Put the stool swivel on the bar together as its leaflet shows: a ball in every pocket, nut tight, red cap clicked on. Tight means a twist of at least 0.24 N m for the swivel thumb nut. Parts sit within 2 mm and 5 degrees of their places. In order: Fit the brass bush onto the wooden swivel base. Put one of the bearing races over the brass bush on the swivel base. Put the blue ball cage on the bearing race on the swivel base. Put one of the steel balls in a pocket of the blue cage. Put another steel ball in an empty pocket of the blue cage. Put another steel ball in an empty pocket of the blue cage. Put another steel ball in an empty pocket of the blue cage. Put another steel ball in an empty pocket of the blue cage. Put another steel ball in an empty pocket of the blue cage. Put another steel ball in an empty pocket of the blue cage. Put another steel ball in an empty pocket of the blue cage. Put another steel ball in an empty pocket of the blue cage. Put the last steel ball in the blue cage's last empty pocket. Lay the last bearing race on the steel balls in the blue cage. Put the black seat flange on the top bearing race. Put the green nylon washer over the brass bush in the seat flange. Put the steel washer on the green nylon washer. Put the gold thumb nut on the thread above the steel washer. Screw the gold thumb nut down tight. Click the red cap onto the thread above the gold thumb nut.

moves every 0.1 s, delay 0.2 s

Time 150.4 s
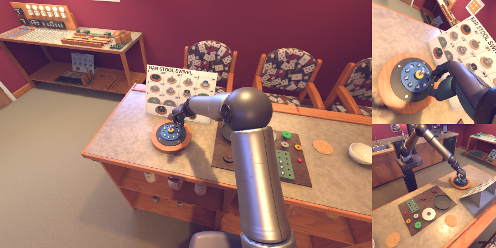C547 R494666405500600500447500585022t515528624i524565625m506566626r490541565l478540559e534562315

R557500479500520500500
R561502478500522500500
R563503477500522500500
R564503476500523500500
R564503476500523500500
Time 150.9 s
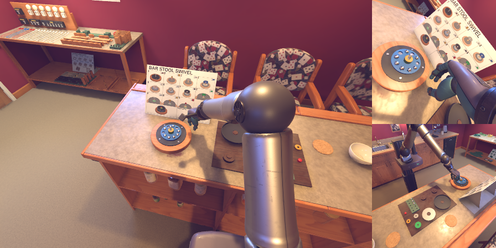C547 R514664397500600500469500595022t515528624i524565625m506566626r490540566l479539560e538553307

R564503476500523500500
R563503476500522500500
R564504476500522500500
R564504476499522500500
R564504476499523499500
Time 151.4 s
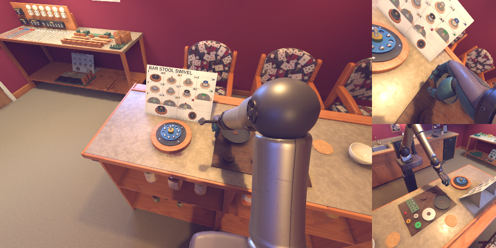C547 R542665387500600501504499600022t515528624i524565625m506566626r490540566l479539560e541548300

R564503476500523499500
R563503476500523499500
R564503476500522500500
R564504476500522500500
R565504476500523500500
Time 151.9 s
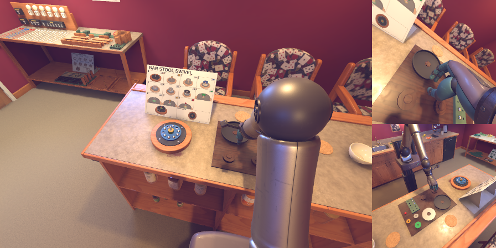C547 R570667377500600500538500593022t515528624i524565625m506566626r490540566l479539560e542547299

R564504476500523500500
R563503477500523499500
R561503477500522499500
R555504479500519499500
R547506482500517500500
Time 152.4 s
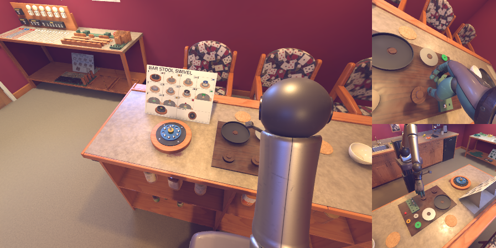C547 R597669367499600500567500574022t515528624i524565625m506566626r490540566l479539560e545549302

R535511486500512500500
R523516491500508500500
R513521494500505500500
R506522497
R502516498
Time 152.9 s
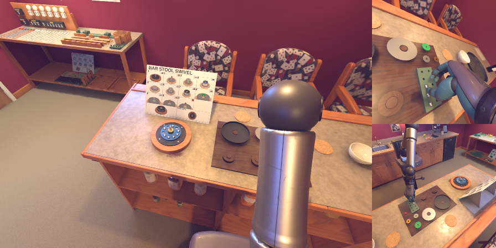C547 R616673360500600500582500557022t515528624i524565625m506566626r490540566l479539560e549554308

hold
hold
hold
R500500499
hold
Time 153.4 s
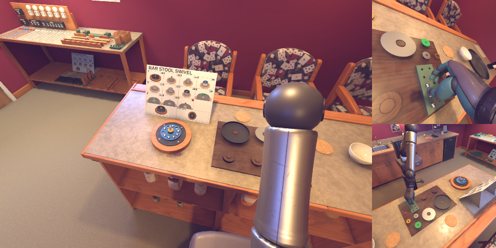C547 R618679360500600500584500555022t515528624i524565625m506566626r490540566l479539560e553557311

hold
hold
R500499499
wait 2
R499507499
R499514499
R499518499
R500515499
R500510499
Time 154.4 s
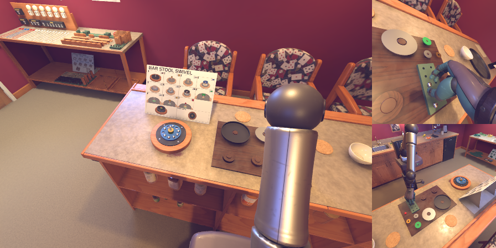C547 R617682360500600500584500555022t515528624i524565625m506566626r490540566l479539560e554558312

hold
R500501499
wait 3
Rt500505500i500495500m500494500
hold
Rt500505500i500495500m500494500
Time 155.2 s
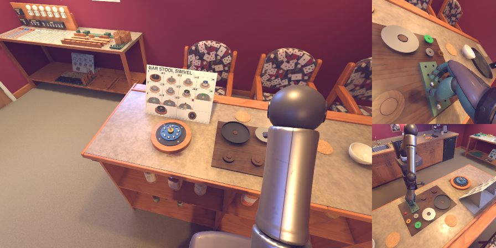C547 R617685360500600500584500555022t515528624i524565625m506566626r490540566l479539560e557560314

Rt500504500i500495500m500495499
Rt500504500m500499499
Rt500502499i500499499m500498499
Rt500506498i499499499m500496498r500500498l500500499
Rt501509497i499497499m500494498r500500497l501500497
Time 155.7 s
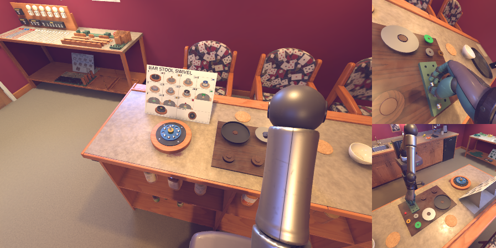C547 R617685360500600500584500555010t515533625i524558626m506559626r490540566l479539560e557560314

R500497499t500507498i499498499m500495498
R500487499t500507498i500497499r500500497l501501497
R499475499t500508498m500495498r500500497l501500497
R495468501500499500500m500494498
R489469503499498500500t500509497i499497499r500500497l500500498
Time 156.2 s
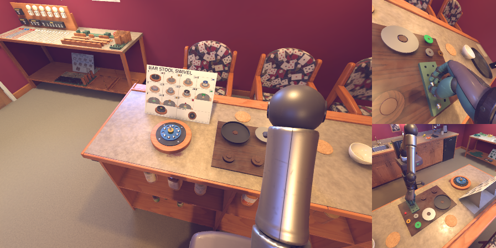C547 R617684360500600500584500555008t515535624i523557625m506559625r490540563l479539557e556560313

R479476507499496500500l500500498
R470484511499495500500
R458489515499493500500r500501498l500501498e458501498
R448492519499492500500e452504498
R440493521499491501500e449506496
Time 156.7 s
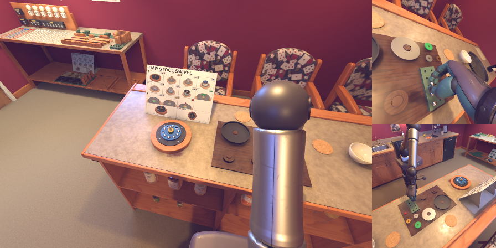C547 R611673362500600500581501558008t516535624i523557625m506559626r490540559l479539553e543555309

R438494522499490501500r499501498l500501499e450507494
R438493522499490501500
R439494523499490501500
R439493523499490501500r500502499l500501499
R439493523499490501500
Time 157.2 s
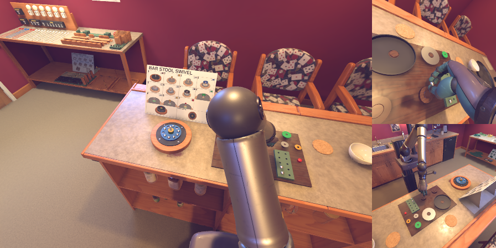C547 R586670372499600498573502569008t516535624i523557625m506559626r490541557l478541551e522557307

R439493522499490501500
R438493522499490501500
R439494522499490501500
R438493523499490501500
R439493523500490501500
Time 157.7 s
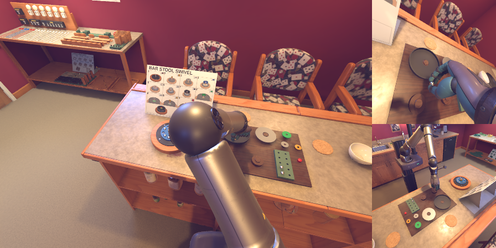C547 R559667383499600496561504579008t516535624i523557625m506559626r490543556l478542550e505562302

R439493523500490501500t499508498e476516493
R439494522499490501500
R439493522499490501500
R439493522499490501500
R439493522499490502500
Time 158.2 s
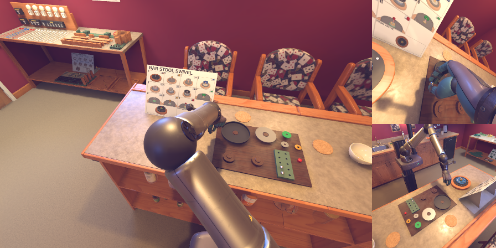C547 R532665393498600494549506587008t515535624i523557625m506559626r490543556l478542550e494568298

R439493522499490502500
R439493522499490501500e488521506
R439493522499490501500e489524508
R439493522500490501500
R444493520500491501500
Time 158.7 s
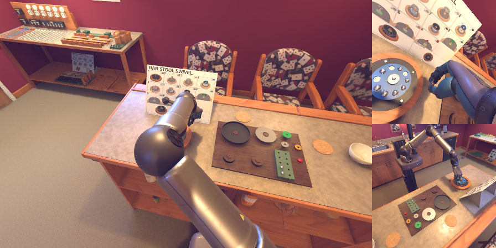C547 R505662404498600492535508593008t515535624i523557625m506559626r490543556l478542550e489575299

R451495518500492501500
R464500513499494501500
R475505509
R487512504500498501500
R494516501
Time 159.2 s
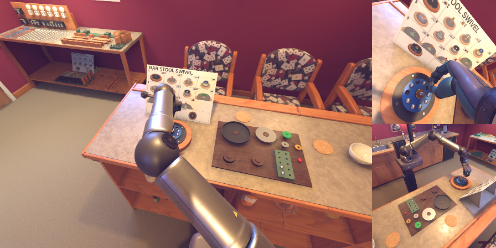C547 R481660413498600491522510597008t515535624i523557625m506559626r490543556l478542550e487585304

R499512499
hold
R501501499
hold
hold
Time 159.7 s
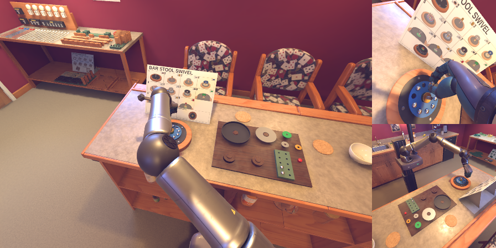C547 R477665414498600490520510597008t515535624i523557625m506559626r490543556l478542550e486588306

hold
hold
Ri500498500m500493497
hold
hold
R501508499
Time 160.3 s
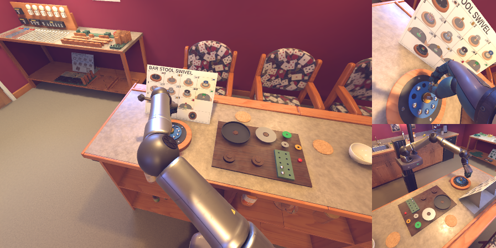C547 R477666414498600490520510597008t515535624i523557625m506559626r490543556l478542550e486589306

R501518499
R501526499
R501527499
R501525499
R501521499
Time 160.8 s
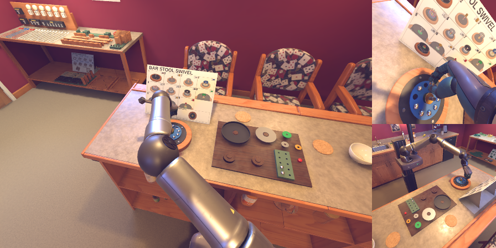C547 R477671414498600490520510597008t515535624i524557625m507559626r490543556l478542550e486591307

R501514498
hold
hold
hold
Rt500506498i500499499m499495498
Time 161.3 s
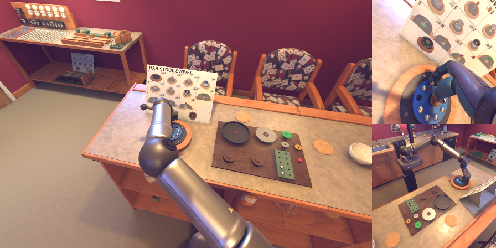C547 R478679414498600490521510597008t515535624i524557625m507559626r490543556l478542550e486595308

Rt500502500i500499500m500498500
Rt500499500i500501500m500501500
Rt500497500i500503500m501503500
Rt500495500i500506500m500506500
Rt500494499i500508500m500507499r500498504l500498504
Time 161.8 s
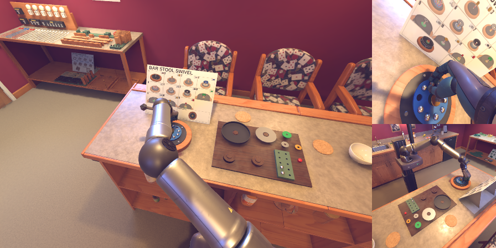C547 R477679414498600490520510597010t515533625i524557625m506559626r490543556l478542550e485595308

Rt500496500r500499504l500499503
Rt500499500r500498507l501498506
R501496499m499500500l501499502
R501484499m500499500r500500504l500500502
R501471499r500500502l500500502e500490496
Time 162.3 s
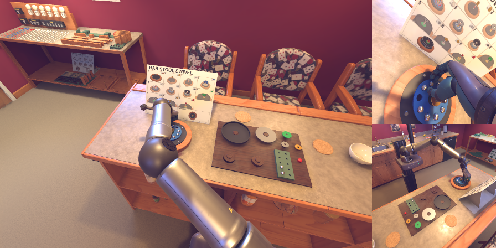C547 R477679414498600490520510597023t515528624i524565625m507567625r490541561l478540555e486595308

R505461497r500500502
R509461494500501500500
R518467491500503500500r500500502l500500502
R527477487500504499500
R539488482501506499500
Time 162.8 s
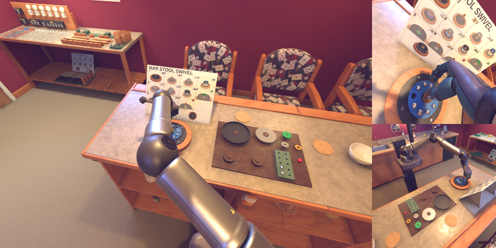C547 R479667414498600491521510597022t515528624i524566625m507566625r490541565l478540558e486590306

R549496477501507499500l501500501
R558501473501509499500e503477485
R563502471501510499500e505478487
R564503471501510499500e507480490
R563503471501510499500e509481492
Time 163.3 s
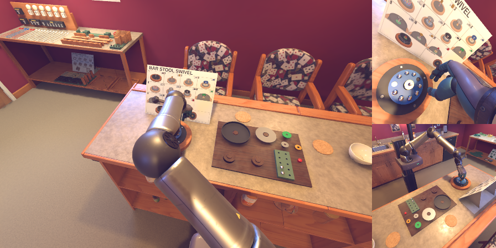C547 R498663405498600492531508595022t515528624i524566625m507566625r490541566l479539560e487578300

R564503471501510499500e511482495
R564503470501510499500e514482497
R564503470501510499500e516482500
R564503470501510499500e519483502
R564503471501510499500e521484504
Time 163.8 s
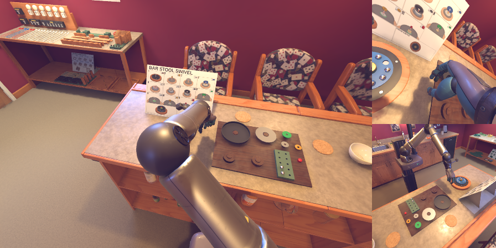C547 R526665393498600494545506589022t515528624i524566625m507566625r490541566l479539560e492569297

R564503471501509499500e524484506
R563503471501509499500
R564503470501510499500
R564503470501510499500
R564503470501510499500
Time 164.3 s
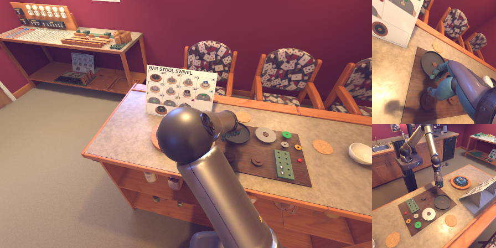C547 R553667381498600496558504582022t515528624i524566625m507566625r490541566l479539560e502561298

R564503471501510499500
R564503471501510499500
R563503471501510499500
R563503470501510499500
R563503470501510500500
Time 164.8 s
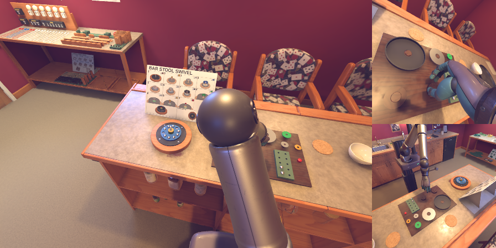C547 R581668368499600498570502572022t515528624i524566625m507566625r490541566l479539560e519554302

R563503471501509500500
R557504473501508499500
R549505477501507499500
R536510483501506499500
R525516488
